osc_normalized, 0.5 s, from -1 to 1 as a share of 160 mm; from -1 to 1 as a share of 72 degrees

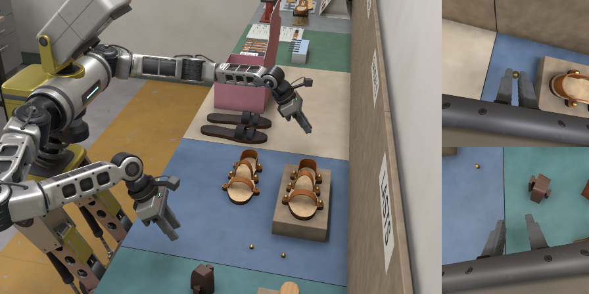R 439 -289 135, 49 9 -87, 17 -98 0, 33. L 719 289 147, 62 1 -79, 1 -100 0, 11. Base. Camera 743 -1198 965, -18 83 -53, 97 22 2

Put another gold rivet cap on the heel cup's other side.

[0.000, 0.000, 0.000, 0.000, 0.000, 0.000, 0.40, -0.347, -0.186, 0.037, 0.000, 0.000, 0.000, 1.00, 0.000, 0.000, 0.000]
